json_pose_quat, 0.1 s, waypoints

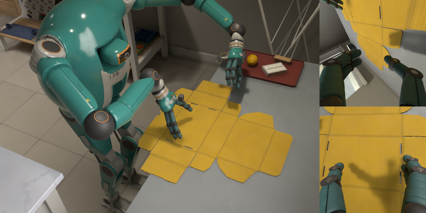R 448 -41 851, 51 10 -86, 10 -99 -5, 126, tips 0 -75 146, 12 74 147, -12 73 147. L 574 192 909, 27 -78 -57, 22 62 -75, 50, tips 0 34 145, 12 -33 147, -12 -33 147. Base. Camera 896 -901 1835, -40 62 -68, 88 47 -8
{"right": {"position": [0.448, -0.041, 0.851], "rotation": [0.038, -0.962, -0.041, -0.266], "gripper": 0.126, "thumb": [0.000, -0.075, 0.146], "index": [0.012, 0.074, 0.147], "middle": [-0.012, 0.073, 0.147]}, "left": {"position": [0.574, 0.192, 0.909], "rotation": [0.172, 0.040, 0.884, -0.433], "gripper": 0.050, "thumb": [0.000, 0.034, 0.145], "index": [0.012, -0.033, 0.147], "middle": [-0.012, -0.033, 0.147]}, "base": [0.000, 0.000, 0.000]}

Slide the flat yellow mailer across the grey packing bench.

{"right": {"position": [0.406, 0.000, 0.834], "rotation": [0.004, -0.962, -0.038, -0.270], "middle": [-0.012, 0.074, 0.147]}, "left": {"position": [0.599, 0.197, 0.948], "rotation": [0.151, 0.027, 0.797, -0.585], "gripper": 0.051}}
